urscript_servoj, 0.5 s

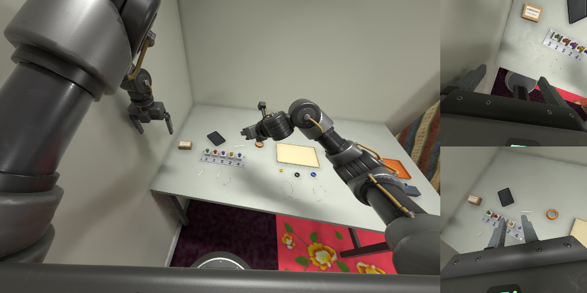R joints 56 25 -47 103 -77 -48 -74, 630 -106 243, 62 33 -72, 47 -88 0, 32. L joints 123 -20 141 94 49 28 -160, 573 269 295, 0 0 -100, 0 -100 0, 110. Torso joints 830. Camera 128 1 722, 65 2 -76, 2 -100 0
servoj([0.9798, 0.4298, -0.8133, 1.7983, -1.3375, -0.8433, -1.2863]) # right
rq_move(180) # right
servoj([2.1442, -0.3504, 2.4654, 1.6476, 0.8609, 0.4858, -2.7995]) # left
rq_move(0) # left
set_torso([0.830])

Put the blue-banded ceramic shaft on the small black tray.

servoj([0.9828, 0.4303, -0.8133, 1.8008, -1.3420, -0.8407, -1.2808]) # right
servoj([2.1461, -0.3489, 2.4650, 1.6456, 0.8625, 0.4897, -2.7989]) # left
set_torso([0.803])
